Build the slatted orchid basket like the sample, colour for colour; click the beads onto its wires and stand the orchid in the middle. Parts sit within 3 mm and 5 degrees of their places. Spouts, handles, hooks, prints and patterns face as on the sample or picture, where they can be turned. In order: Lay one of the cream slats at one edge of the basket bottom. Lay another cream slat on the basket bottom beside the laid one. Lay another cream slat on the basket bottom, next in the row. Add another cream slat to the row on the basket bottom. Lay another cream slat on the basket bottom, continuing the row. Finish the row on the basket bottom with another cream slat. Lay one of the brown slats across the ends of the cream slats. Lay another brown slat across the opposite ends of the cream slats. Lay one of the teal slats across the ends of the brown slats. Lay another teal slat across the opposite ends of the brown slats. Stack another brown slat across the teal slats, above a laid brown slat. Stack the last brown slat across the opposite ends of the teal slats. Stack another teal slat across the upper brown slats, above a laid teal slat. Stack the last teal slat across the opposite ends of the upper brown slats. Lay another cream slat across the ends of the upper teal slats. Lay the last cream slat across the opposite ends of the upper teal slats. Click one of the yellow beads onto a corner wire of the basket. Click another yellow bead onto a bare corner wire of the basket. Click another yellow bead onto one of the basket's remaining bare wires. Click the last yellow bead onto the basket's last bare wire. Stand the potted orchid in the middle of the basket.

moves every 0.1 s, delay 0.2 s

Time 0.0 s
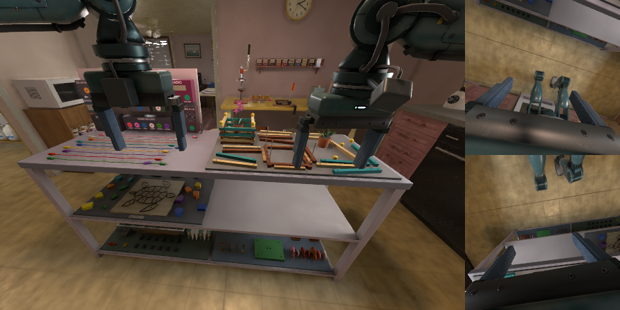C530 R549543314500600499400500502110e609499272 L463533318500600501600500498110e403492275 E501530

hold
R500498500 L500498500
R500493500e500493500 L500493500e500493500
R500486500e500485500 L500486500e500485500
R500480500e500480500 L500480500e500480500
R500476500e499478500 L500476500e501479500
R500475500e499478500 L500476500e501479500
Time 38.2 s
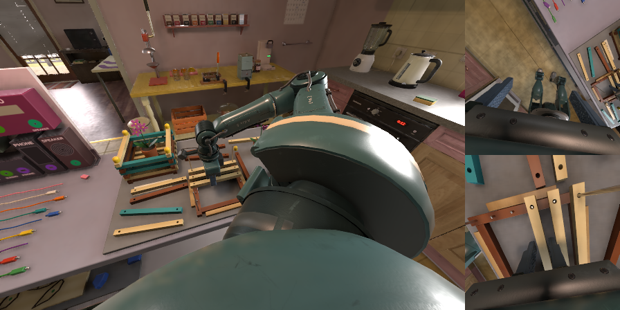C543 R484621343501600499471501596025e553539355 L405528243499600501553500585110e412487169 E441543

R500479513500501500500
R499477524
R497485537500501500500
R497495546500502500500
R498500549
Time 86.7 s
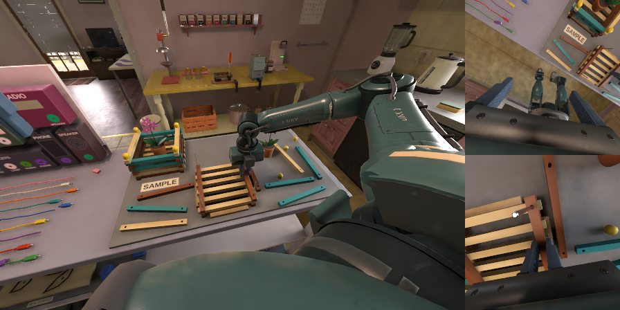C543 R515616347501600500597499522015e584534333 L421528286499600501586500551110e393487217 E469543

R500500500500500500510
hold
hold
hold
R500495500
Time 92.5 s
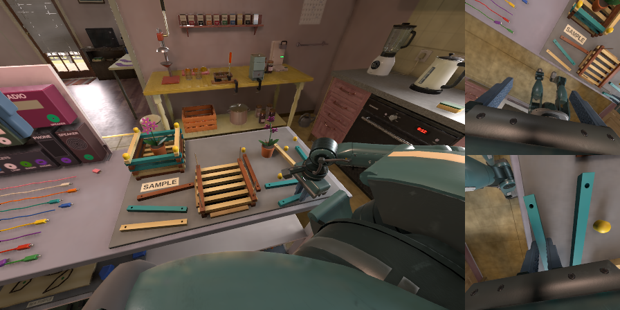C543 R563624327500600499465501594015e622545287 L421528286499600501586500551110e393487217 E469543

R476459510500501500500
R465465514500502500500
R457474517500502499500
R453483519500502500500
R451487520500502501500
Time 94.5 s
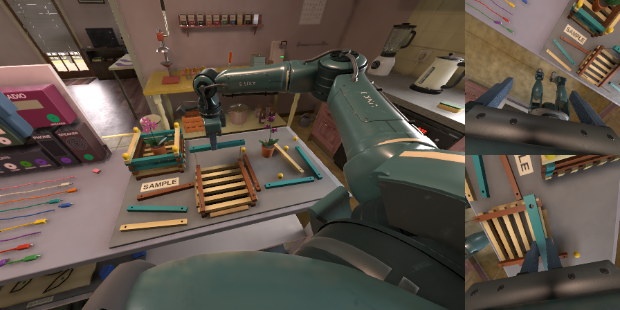C543 R487591359501600500478500597015e558526340 L421528286499600501586500551110e393487217 E469543

R500503500
R500507500
R500509500
R500507500
R500504500
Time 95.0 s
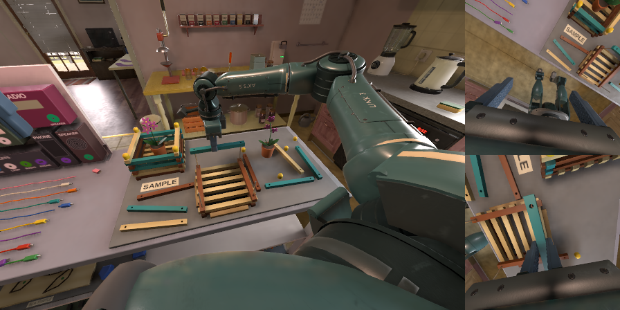C543 R487593359501600500478500597015e558527340 L421528286499600501586500551110e393487217 E469543

hold
hold
hold
R500506500
R500514500
R500523500
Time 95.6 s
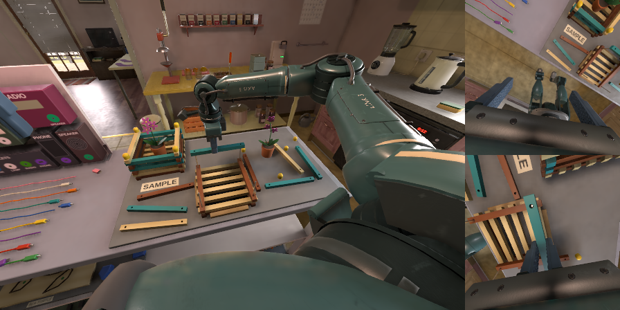C543 R487595359501600500478500597015e558528341 L421528286500600501586500551110e393487217 E469543

R500528500
R500528500
R500525500
R500518500
R501512500
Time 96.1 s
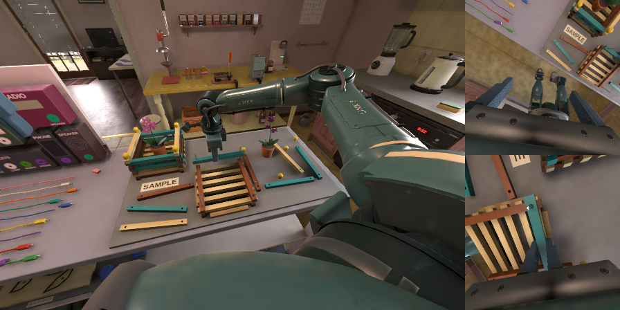C543 R487607358501600500477500597015e557533341 L421528286499600501586500551110e393487217 E469543

R500506500
hold
hold
hold
L497506495
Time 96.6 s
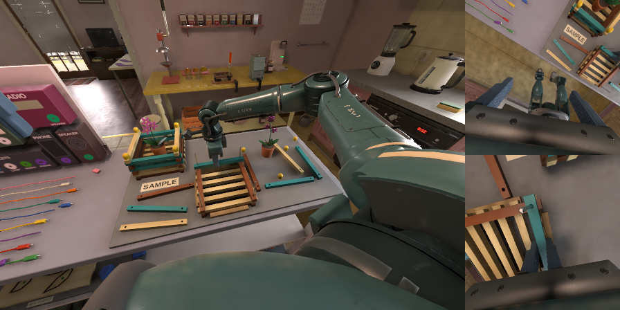C543 R487613358501600500478500597015e556536342 L421528286499600501586500551110e393487217 E469543

R500500500500500500510 L493513489
L486523481
R500499500 L482530475
R500492499 L480535471e482523469
R499485497500501500511 L479537469e484525467
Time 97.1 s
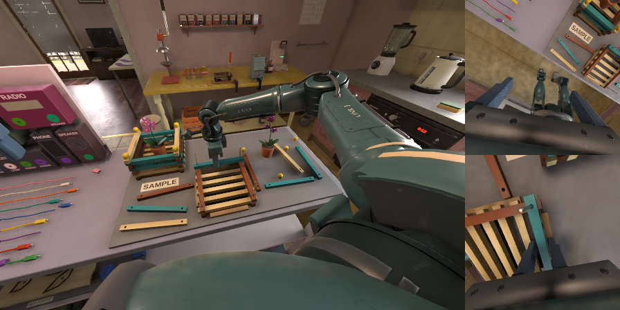C543 R487613358501600500478500597025e556536341 L417536280499600501586500551110e390491213 E469543

R496480487 L479537468
R493480474500502500500 L479537469499500500500
R489488462500504500500e496488499 L478537469
R487500455500505500500 L478537469
R484506453500505500500 L479537469
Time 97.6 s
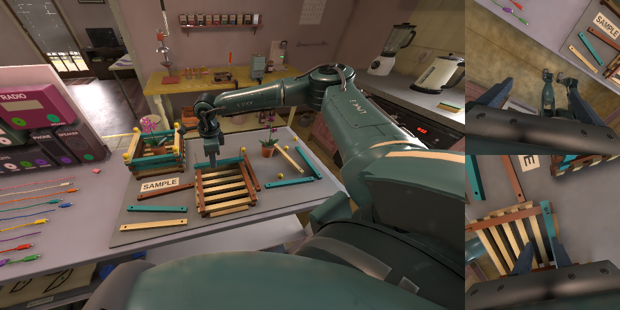C543 R484604351501600500480500598036e557532341 L405556263500600500586500551110e380507195 E469543

R481506454500504500500 L479536470
R475507457499505500500 L479536470
R468507463499505500500 L481533473
R461507471500505500500 L486525479
R456507479500505500500 L491516486
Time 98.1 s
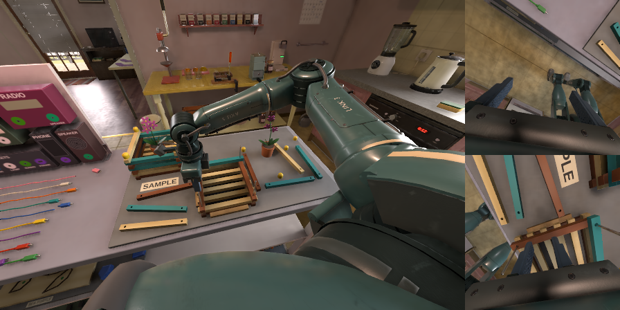C543 R473606327501600500490500599036e546530342 L394576247500600500586500552110e379530176 E469543

R453507487500505500500 L495508493499501500500
R451506492500505500500
R453505495500505500500 L500500501500500500500
R458505496500504501500
R468504497500502501500
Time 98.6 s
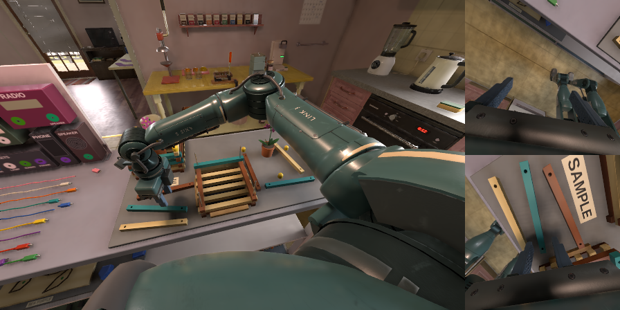C543 R448610318502600500499500600036e520534336 L390582242500600499586501551110e382540168 E469543

R479502499500502501500
R490501500
hold
R500500501
hold
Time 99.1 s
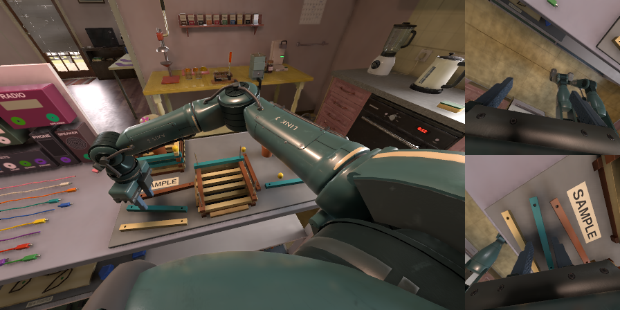C543 R436611317501600500503500600036e507538330 L390582242500600500586500551110e382540168 E469543

R500501500
R500506500
R500511500
R500516501
R500519500
R500518499e498506498
